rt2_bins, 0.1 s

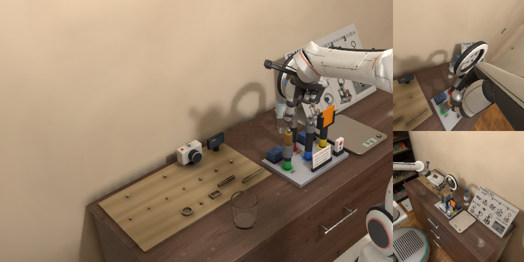R 553 -170 1042, 18 12 -98, 52 -86 -1, 16, tips 21 40 176, 21 91 178, 9 63 89, -14 60 80, -31 60 72. Base. Camera -320 829 1862, 67 -49 -55, -62 -78 -7

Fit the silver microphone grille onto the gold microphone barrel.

0 128 128 126 128 128 127 254 128 128 128 128 128 128 128 128 128 128 128 128 128 128 128 128 128 128
